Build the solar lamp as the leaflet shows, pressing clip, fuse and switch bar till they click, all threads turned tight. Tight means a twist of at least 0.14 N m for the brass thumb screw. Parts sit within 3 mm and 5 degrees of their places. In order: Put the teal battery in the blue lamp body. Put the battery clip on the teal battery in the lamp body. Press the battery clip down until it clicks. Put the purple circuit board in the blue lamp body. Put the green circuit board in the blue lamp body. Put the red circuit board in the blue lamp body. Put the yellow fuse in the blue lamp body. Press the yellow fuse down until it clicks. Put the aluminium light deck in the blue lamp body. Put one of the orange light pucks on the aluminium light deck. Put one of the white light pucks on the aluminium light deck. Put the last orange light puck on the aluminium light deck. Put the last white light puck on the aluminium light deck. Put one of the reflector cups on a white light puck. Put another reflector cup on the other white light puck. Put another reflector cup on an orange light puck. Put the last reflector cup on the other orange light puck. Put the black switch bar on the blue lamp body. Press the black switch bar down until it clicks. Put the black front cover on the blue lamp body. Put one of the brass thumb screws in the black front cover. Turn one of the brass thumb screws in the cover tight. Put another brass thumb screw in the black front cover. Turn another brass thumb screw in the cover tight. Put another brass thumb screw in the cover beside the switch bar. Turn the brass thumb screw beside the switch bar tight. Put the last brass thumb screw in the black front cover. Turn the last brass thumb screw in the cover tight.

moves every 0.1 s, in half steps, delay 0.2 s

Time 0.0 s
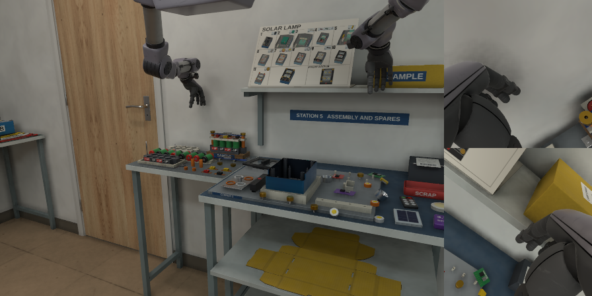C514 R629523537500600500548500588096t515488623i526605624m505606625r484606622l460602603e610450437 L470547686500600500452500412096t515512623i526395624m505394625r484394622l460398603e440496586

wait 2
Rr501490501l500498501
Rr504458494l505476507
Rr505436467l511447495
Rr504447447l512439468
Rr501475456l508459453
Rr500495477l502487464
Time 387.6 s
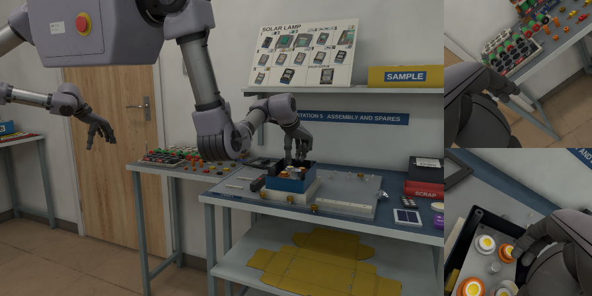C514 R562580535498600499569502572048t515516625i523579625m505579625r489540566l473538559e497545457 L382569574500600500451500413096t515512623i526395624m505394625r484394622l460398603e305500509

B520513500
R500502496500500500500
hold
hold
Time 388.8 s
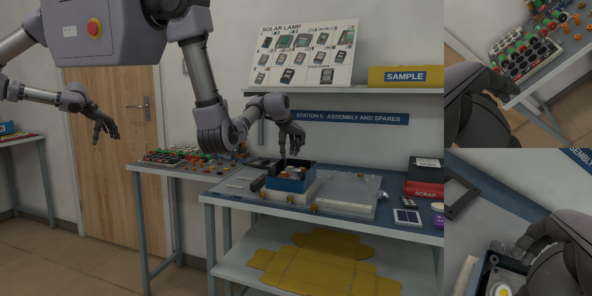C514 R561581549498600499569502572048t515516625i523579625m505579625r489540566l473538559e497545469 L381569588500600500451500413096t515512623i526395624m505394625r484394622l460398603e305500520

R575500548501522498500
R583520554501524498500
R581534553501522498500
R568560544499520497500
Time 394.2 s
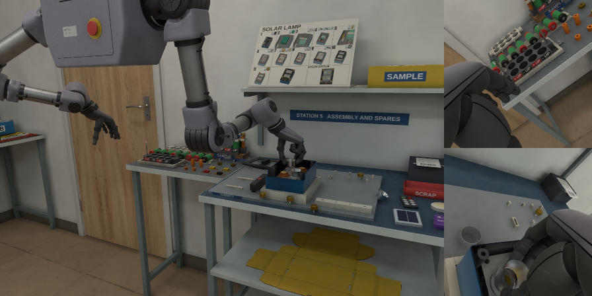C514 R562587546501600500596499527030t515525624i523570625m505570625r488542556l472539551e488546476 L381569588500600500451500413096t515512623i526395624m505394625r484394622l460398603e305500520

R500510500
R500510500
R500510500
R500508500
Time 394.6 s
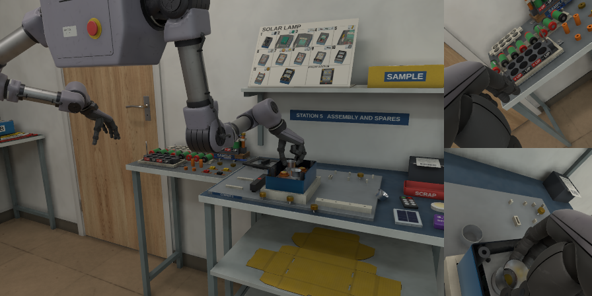C514 R562588546499600500596501528030t515525624i523570625m505570625r488542556l472539551e488546475 L381569588500600500451500413096t515512623i526395624m505394625r484394622l460398603e305500520

R500510500
R500508500
hold
R500500500
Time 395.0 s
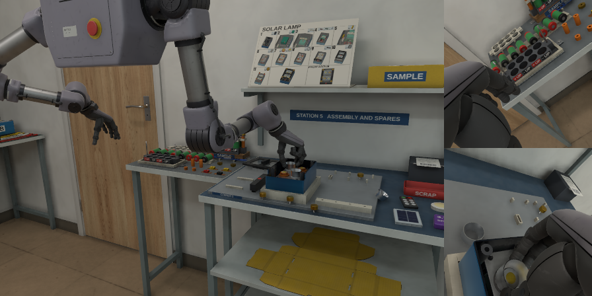C514 R562590546499600501596501528030t515525624i523570625m505570625r488542556l472539551e488546475 L381569588500600500451500413096t515512623i526395624m505394625r484394622l460398603e305500520

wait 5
Rt500506499i500498500m500497500r500501500l500501500
Rt500502500i500499500m500499500r500501500
Rt500499500i500501500m500501500r500499500l500499500
Rr500499500l500499500
Rt500499500i500501500m500501500
Rt500499500i500501500m500501500
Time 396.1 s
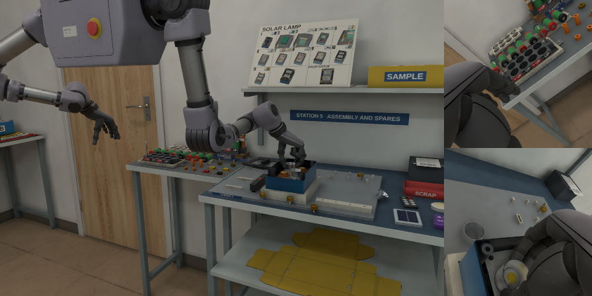C514 R562590546499600501596500528032t515524625i523571625m505571625r488542556l472539551e488546475 L381569588500600500451500413096t515512623i526395624m505394625r484394622l460398603e305500520

Rt500496500i500504500m500504500
hold
Rt500496500r500499503l500499502
Rr500499505l500499505
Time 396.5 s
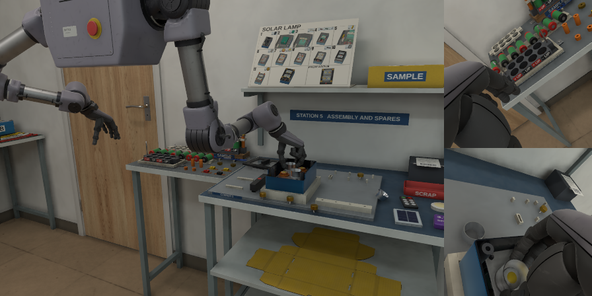C514 R562590546499600500596501528037t515522625i523573625m505573625r488542556l472539551e488546475 L381569588500600500451500413096t515512623i526395624m505394625r484394622l460398603e305500520

Rr500499507
Rr500499506l500499505
Rr500499505l500500504
Rl500500503
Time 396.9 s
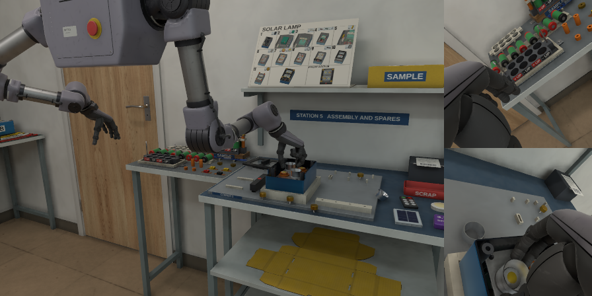C514 R562590546499600500596501528041t515519625i523575625m505575625r489541562l473538556e488546475 L381569588500600500451500413096t515512623i526395624m505394625r484394622l460398603e305500520

hold
R501494498
R501472498
R500448500t500498499i500502500m500502500
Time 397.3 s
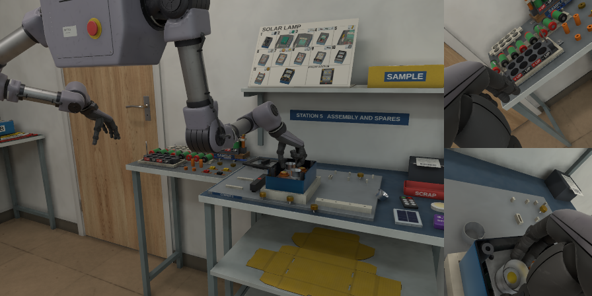C514 R562590546499600500596501528041t515519625i523575625m505575625r489540565l473538559e488546475 L381569588500600500451500413096t515512623i526395624m505394625r484394622l460398603e305500520

R499438502t500496499i500503500m500503500
R505444509t500496500m500503500r500500501
R516462535
R532482562
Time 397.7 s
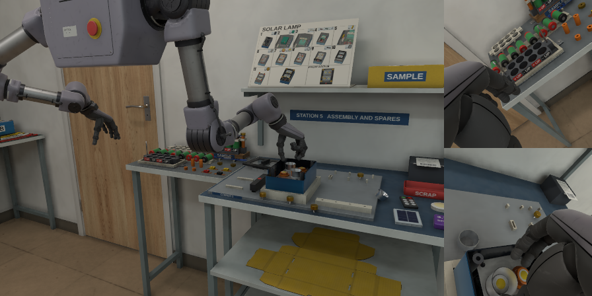C514 R562580546500600501596500528046t515517624i523577625m505577625r489540565l473538559e489546476 L381569588500600500451500413096t515512623i526395624m505394625r484394622l460398603e305500520

R541502585498500499500
R543518585
R537538576
R527554553
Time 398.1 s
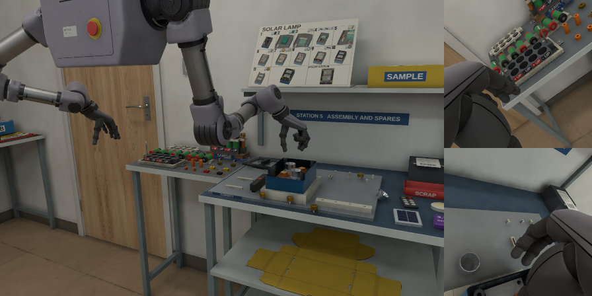C514 R569577559499600500596501528049t515515624i523578625m505578625r489540566l473538559e496541491 L381569588500600500451500413096t515512623i526395624m505394625r484394622l460398603e305500520

R513564529
R505564509
R500562500
R499558497
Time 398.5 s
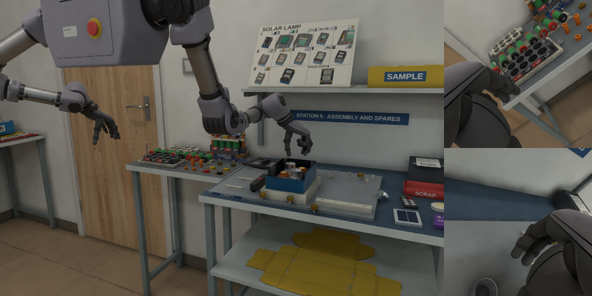C514 R573588569499600499596501528049t515515624i523578625m505578625r489540566l473538559e499538498 L381569588500600500451500413096t515512623i526395624m505394625r484394622l460398603e305500520

R499534497
hold
R500502500
hold
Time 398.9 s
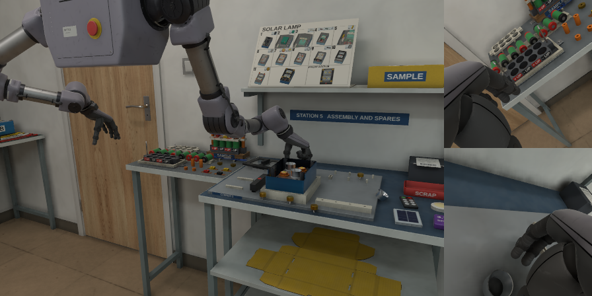C514 R573597568500600500596500528049t515515624i523578625m505578625r489540566l473538559e499538498 L381569588500600500451500413096t515512623i526395624m505394625r484394622l460398603e305500520

hold
R501520503
R501540503
R500544500
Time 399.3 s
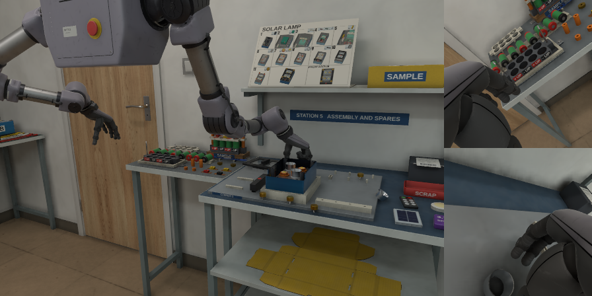C514 R573597569500600500596500528049t515515624i523578625m505578625r489540566l473538559e500538499 L381569588500600500451500413096t515512623i526395624m505394625r484394622l460398603e305500520

R500534500
R500518500
hold
hold
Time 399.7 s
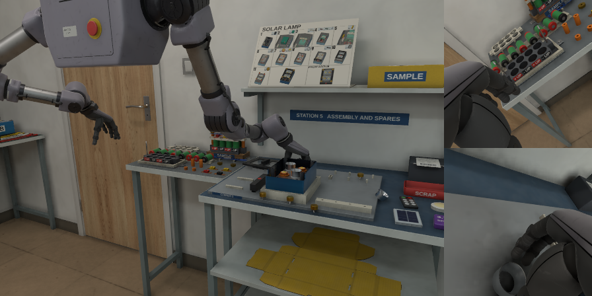C514 R573606569500600500596500528049t515515624i523578625m505578625r489540566l473538559e501537500 L381569588500600500451500413096t515512623i526395624m505394625r484394622l460398603e305500520

R500500500t500503500i500499500m500499500
Rt500506500i500495500m500495500
hold
Rt500505500m500495500
Rt500504500i500496500m500495500
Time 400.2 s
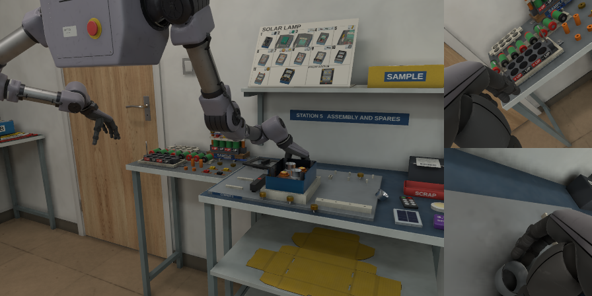C514 R573606569500600500596500528043t515518624i523576625m505576625r489540566l473538559e501537500 L381569588500600500451500413096t515512623i526395624m505394625r484394622l460398603e305500520

Rt500504500i500496500
Rt500504500m500495500
Rt500505500i500496500m500495500
Rt501500500i500501500
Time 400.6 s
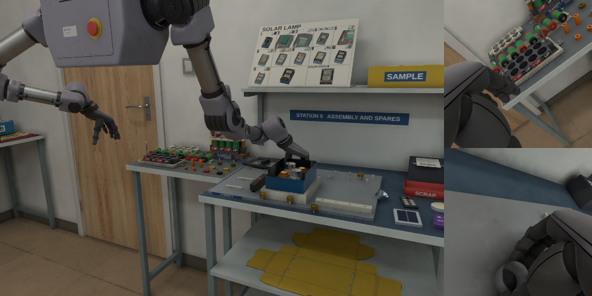C514 R573606569500600500596500528032t515523625i523571625m505570625r489540566l473538559e501537500 L381569588500600500451500413096t515512623i526395624m505394625r484394622l460398603e305500520

Rt500503499i500499500m500499500r500500499
Rt501508498i500498500m500498499r500500498l500500499
Rt500509498r500500497l500500497
Rt500507499r500500497
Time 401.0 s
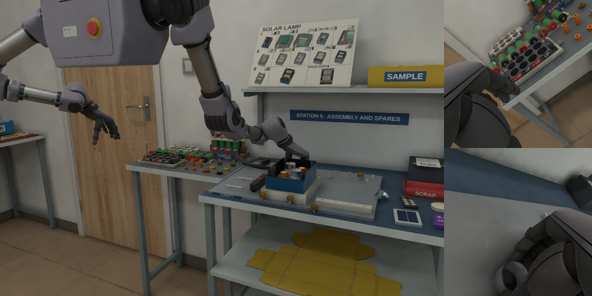C514 R573606569500600500596500528031t515524624i523570625m505568626r489540566l473538559e501537500 L381569588500600500451500413096t515512623i526395624m505394625r484394622l460398603e305500520

Ri500497499m500497499r500500497
Rr500500497l500500498
Rr500500497l500500498
Rl500500498
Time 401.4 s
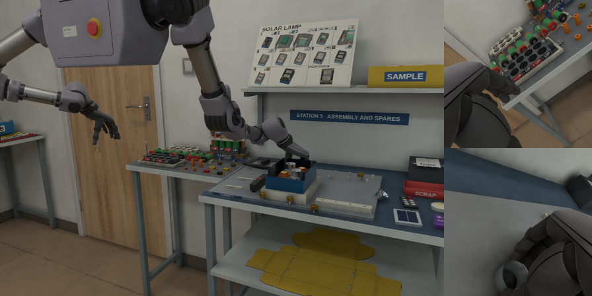C514 R573606569500600500596500528030t515524624i523570625m505569625r489540562l473538556e501537500 L381569588500600500451500413096t515512623i526395624m505394625r484394622l460398603e305500520

R500494500t501507499m500496499r500501498l500501498
R499466497500498500500
R496434494500494500500r500501498
R494408486500486500500r500501498l500501499
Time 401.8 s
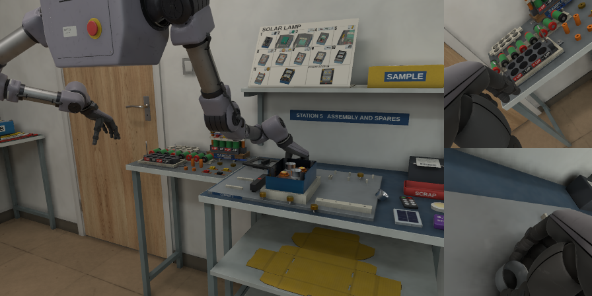C514 R573603569500600500596500528030t515525624i523570625m505569625r489541559l473539553e500537499 L381569588500600500451500413096t515512623i526395624m505394625r484394622l460398603e305500520

R489400477500480500500t500508498i500496499
R485410471500472500500t500509498r500501499l500501498
R482432464499464502500r500501499
R479462461499460502500
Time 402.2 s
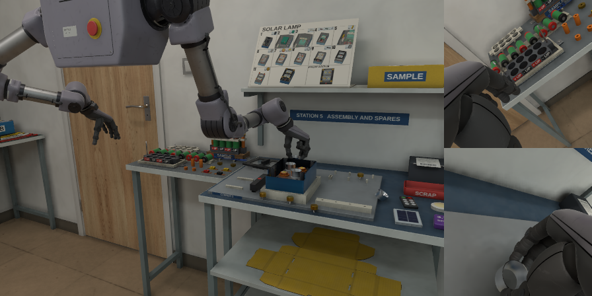C514 R571584565500600500591499541029t515525624i523570625m505569625r488542557l472540552e498541491 L381569588500600500451500413096t515512623i526395624m505394625r484394622l460398603e305500520

R480484459499460502500
R480500459499460502500
R479502461502460501500
R480502459502460501500
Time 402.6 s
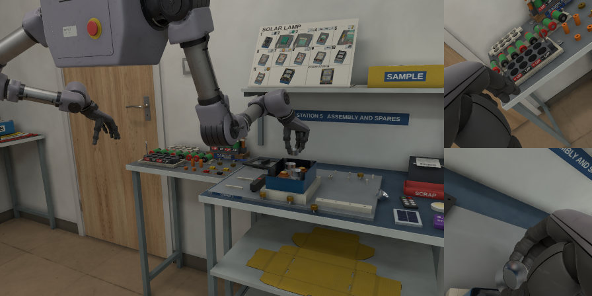C514 R567579556500600500576500564029t515525624i523570625m505569625r488542557l472540551e499544478 L381569588500600500451500413096t515512623i526395624m505394625r484394622l460398603e305499520

R480500459499460502500
R480502459499460502500
R480502459501460503500
R480504459501462503500
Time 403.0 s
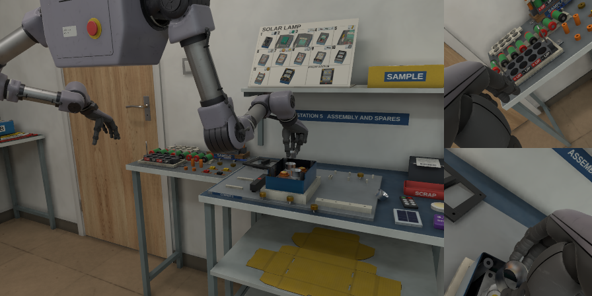C514 R563580548500600500555500584029t515525624i523570625m505569625r488542557l472540551e503544464 L381569588500600500451500413096t515512623i526395624m505394625r484394622l460398603e305499520

R480504459499460502500
R480504459499460502500
R480502459499460502500
R482502460501460503500
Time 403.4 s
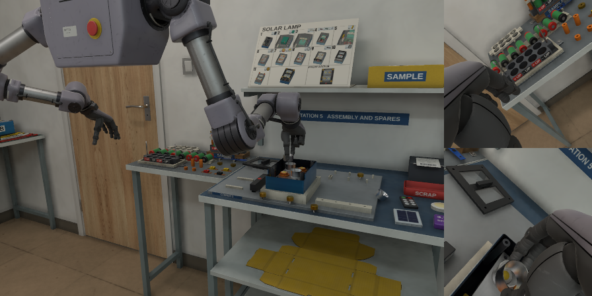C514 R559580540499600499529501596029t515525624i523570625m505569625r488542557l472540551e509540450 L381569588500600500451500413096t515512623i526395624m505394625r484394622l460398603e305499520

R481506462501462503500m500495498r500501499
R484524468499470502500
R489538477500480500500
R494530490502488501500
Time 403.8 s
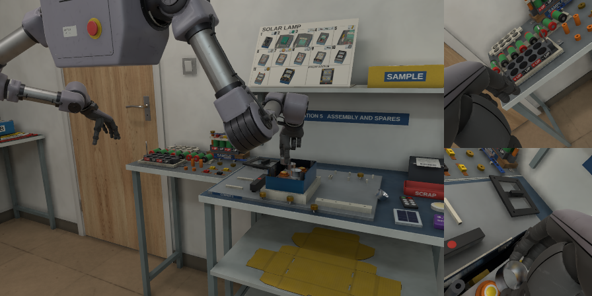C514 R555582532499600499503501600029t515525624i523570625m505568625r488543556l472540551e515535439 L381569588500600500451500413096t515512623i526395624m505394625r484394622l460398603e305499520

hold
hold
hold
R500502500
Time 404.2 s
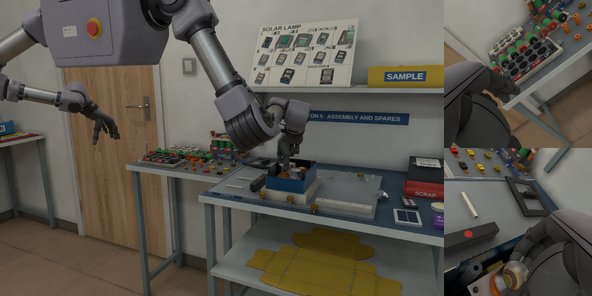C514 R554586531498600499498501600029t515525624i523570625m505568625r488543556l472540551e515535438 L381569588500600500451500413096t515512623i526395624m505394625r484394622l460398603e305500520

R501506498497502501500
R501508498
R500510500
R500510500
R500510500
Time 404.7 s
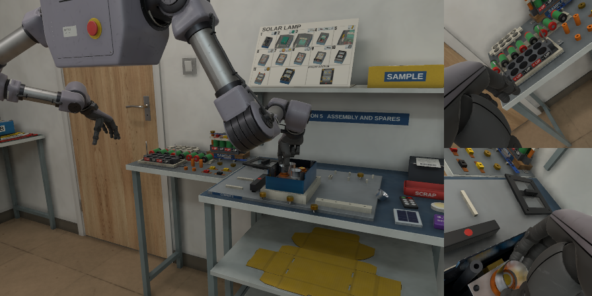C514 R554587530498600498499502600029t515525624i523570625m505568625r488543556l472540551e514535439 L381569588500600500451500413096t515512623i526395624m505394625r484394622l460398603e305500520

R500508500
R500508500
R500508500
R500506500
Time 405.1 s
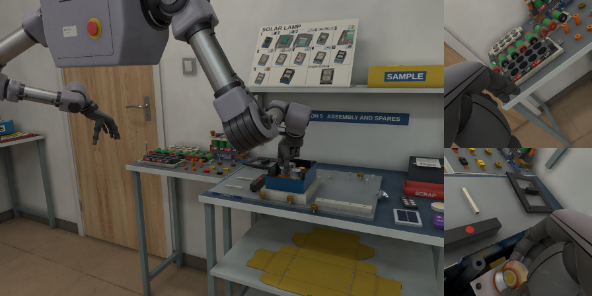C514 R554589530498600498499502600029t515525624i523570625m505568625r488543556l472540551e514536439 L381569588500600500451500413096t515512623i526395624m505394625r484394622l460398603e305500520

hold
R500500500
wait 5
Rt501504499i500499500m500498499
Rt500499500i500499500m500499500
Ri500501500m500501500
hold
Rt500499500i500502500m500502500
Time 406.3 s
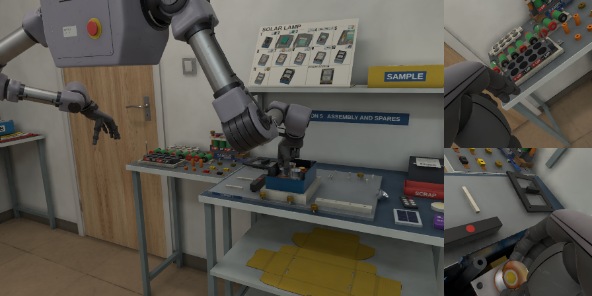C514 R554590530498600498499502600031t515523624i523570625m505568625r488543556l472540551e513536439 L381569588500600500451500413096t515512623i526395624m505394625r484394622l460398603e305500520

Ri500502500
Rt500496500i500504500m500504500
Rt500496500m500504500r500499502l500499501
Rm500504500r500499505l500499504
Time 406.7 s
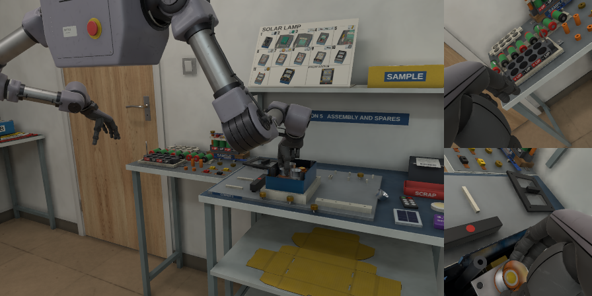C514 R554590530498600498499502600034t515522624i523572625m505570625r488543556l472540551e513536439 L381569588500600500451500413096t515512623i526395624m505394625r484394622l460398603e305500520

Rr500499505l501498505
Rr500499505l500498505
Rr500499505l500499504
Rr500499504l500500503
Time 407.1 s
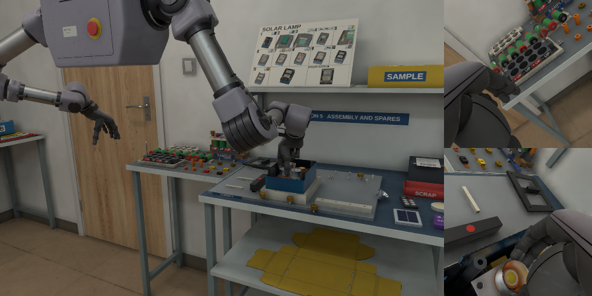C514 R554590530498600498499502600041t515519624i523575625m505575625r488542560l473538555e513536439 L381569588500600500451500413096t515512623i526395624m505394625r484394622l460398603e305500520

Rr500499504
Rr500499502
R500490500l500500501
R500474500
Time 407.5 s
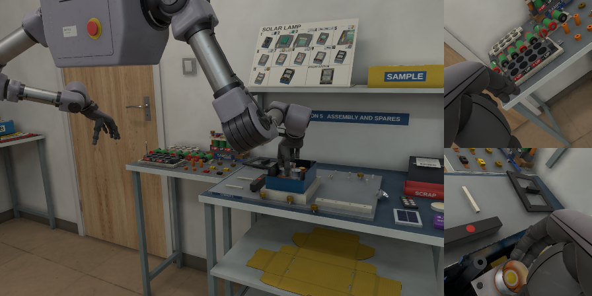C514 R554590530498600498499502600041t515518624i523575625m505575625r489541565l473538559e513536439 L381569588500600500451500413096t515512623i526395624m505394625r484394622l460398603e305500520

R500460500t500497500i500504501m500504501
R500456500
R500466500m500503500
R500482500i500501500
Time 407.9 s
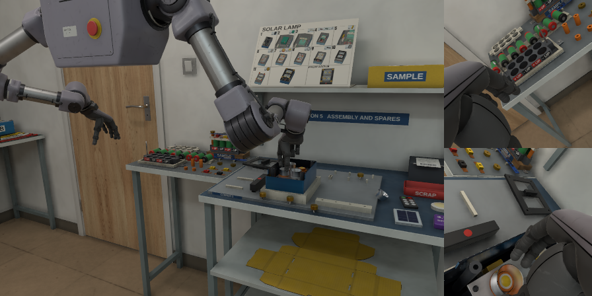C514 R554584530498600498499502600044t514517624i523577625m505576625r489540566l473538559e517534437 L381569588500600500451500413096t515512623i526395624m505394625r484394622l460398603e305500520

hold
hold
hold
B502497500
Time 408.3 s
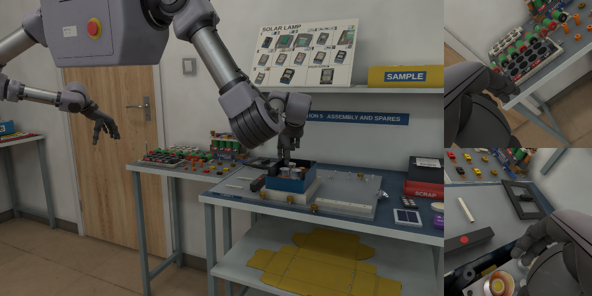C514 R554580530498600498499502600048t514516624i523578626m505578625r489540566l473538559e518533436 L381569588500600500451500413096t515512623i526395624m505394625r484394622l460398603e305500520

B507487500
B514474500
B521461500
B527451500
B529447500
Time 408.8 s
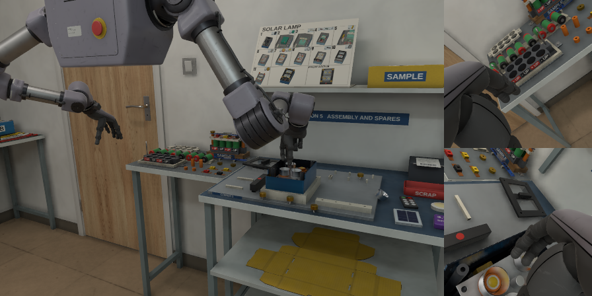C514 R561581530498600498499502600048t514516624i523579626m505578625r489540566l473538559e528533436 L388569588500600500451500413096t515512623i526395624m505394625r484394622l460398603e315499520

B529446500
B526452499
B522461499
B515473500
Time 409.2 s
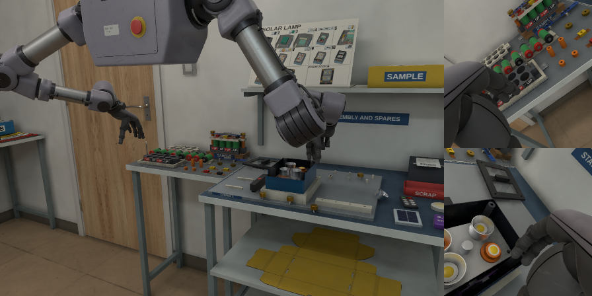C514 R586580530498600498499502600048t514516624i523579626m505578625r489540566l473538559e552533436 L413569587500600500451500413096t515512623i526395624m505394625r484394622l460398603e339500520

B507488500
hold
hold
hold
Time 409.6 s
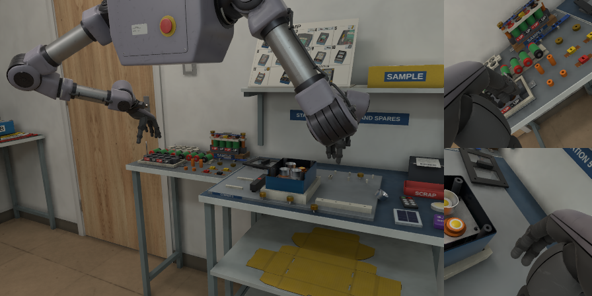C514 R598580529498600498499502600048t514516624i523579626m505578625r489540566l473538559e561533436 L425569587500600500451500413096t515512623i526395624m505394625r484394622l460398603e348500520

hold
hold
hold
hold
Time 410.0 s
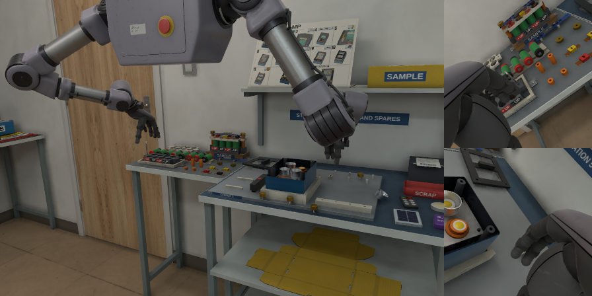C514 R597581530498600498499502600048t514516624i523579626m505578625r489540566l473538559e560533436 L423569588500600500451500413096t515512623i526395624m505394625r484394622l460398603e347500520

hold
R523508489499512511500
R545518477499524520500
R561522470499532524500
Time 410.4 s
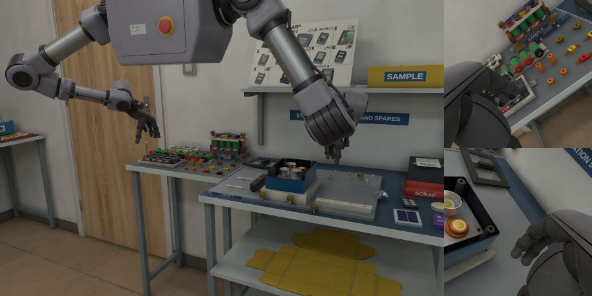C514 R597581530497600498499502600048t514516624i523579626m505578625r489540566l473538559e561532435 L423569588500600500451500413096t515512623i526395624m505394625r484394622l460398603e347500520

R559524471499532524500
R553524473499532524500
R554524471501532525500
R557522470503530526500
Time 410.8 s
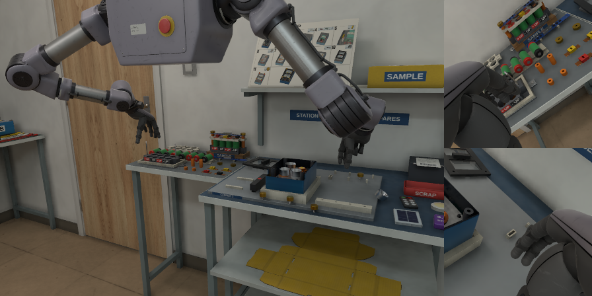C514 R608585524480598500521504598048t514516624i523579626m505578625r489540566l473538559e570525433 L424569588500600500451500413096t515512623i526395624m505394625r484394622l460398603e347500520

R558522468504530524500
R557522470505530522500
R555526469506532523500
R555524469508532524500
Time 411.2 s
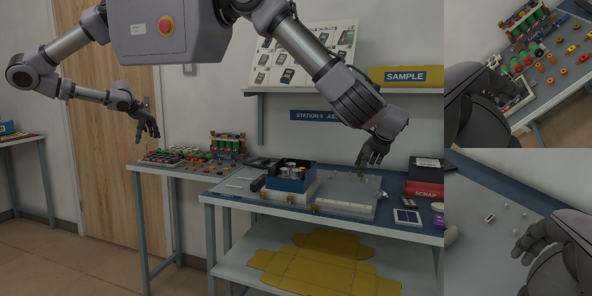C514 R619590518463593508540508591048t514516624i523579626m505578625r489540566l473538559e575521434 L424569588500600500451500413096t515512623i526395624m505394625r484394622l460398603e347500520

R552526470507530521500
R550532471506528519500
R540534477506524516500
R522524486504514511500
